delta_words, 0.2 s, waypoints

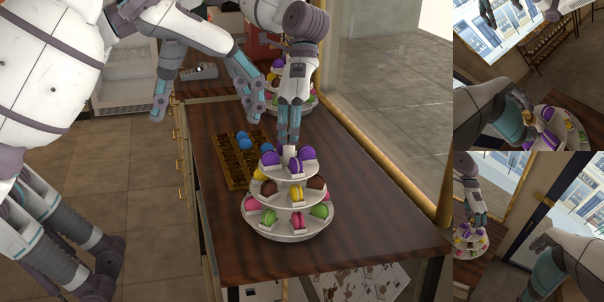R -42 261 619, -1 100 0, 100 1 3, 119, tips 21 -14 152, 30 130 154, 6 130 155. L 129 455 929, 0 100 3, 18 -2 98, 32, tips 22 -31 153, 34 -84 155, 9 -84 154. Base. Camera 1563, -2 47 88, 100 4 0

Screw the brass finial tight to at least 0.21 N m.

R near 1t500500500i500500500m500500500 L left 1 tipnear 1 ccw 22 tipright 1 close 1t500500500i500500500m500500500
